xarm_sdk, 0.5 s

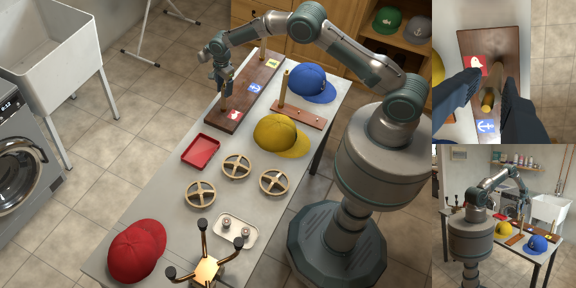R 703 162 156, -1 0 -100, 99 -14 -1, 34. Base. Camera -143 1102 1422, 41 -44 -80, -73 -68 0
arm.set_servo_cartesian([703.0, 162.1, 155.7, -179.2, 0.1, 82.1])
arm.set_gripper_position(318)
base.move(0.0, 0.0, 0.0)

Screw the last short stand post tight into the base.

arm.set_servo_cartesian([695.5, 178.1, 156.5, -179.4, -0.6, 149.3])
base.move(-0.1, 0.0, 0.0)
